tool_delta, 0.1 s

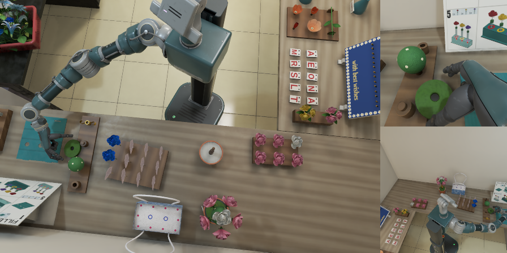R -608 1192 172, 61 77 -17, -35 8 -93, 96, tips 15 -12 123, 24 106 124, 6 106 125, -10 40 66, -21 39 60. Base. Camera 1238, 0 97 22, 100 0 0

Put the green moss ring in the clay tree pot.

R499500511500500500500t500500500i500500500m500500500r500500500l500500500 B500500500
